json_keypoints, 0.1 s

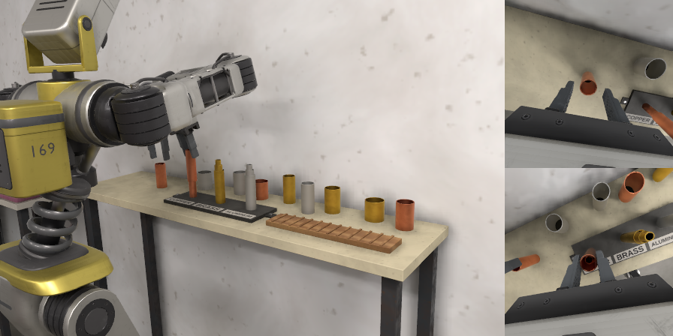R 451 72 144, 30 -5 -95, -20 -98 0, 28. L 505 271 107, 11 0 -99, -2 -100 0, 54. Base. Camera -481 -879 393, 77 60 -22, 61 -79 -4
{"right": {"points": [415.5, 78.5, 258.0, 455.7, 95.3, 143.6, 446.3, 48.6, 143.4]}, "left": {"points": [491.4, 271.4, 226.2, 503.7, 233.7, 107.0, 505.3, 308.2, 106.9]}, "base": [0.0, 0.0, 0.000]}

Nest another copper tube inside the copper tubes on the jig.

{"right": {"points": [414.8, 79.4, 229.4, 452.2, 82.7, 115.0, 448.3, 63.1, 114.9]}, "left": {"points": [491.3, 271.5, 226.3, 503.6, 233.7, 107.1, 505.2, 308.2, 106.9]}}
